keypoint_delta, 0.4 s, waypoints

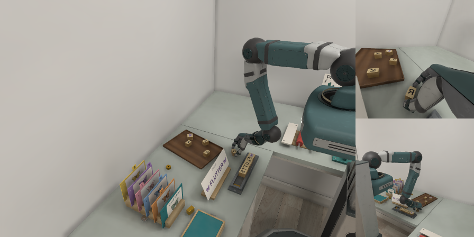R 238 822 953, -49 87 -4, -9 0 100, 24, tips 15 20 125, 15 74 125, 6 43 74. Camera 847, -3 54 84, 100 6 0

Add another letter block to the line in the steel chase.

R500500500499499511501499490t500506499i501492500m500500500
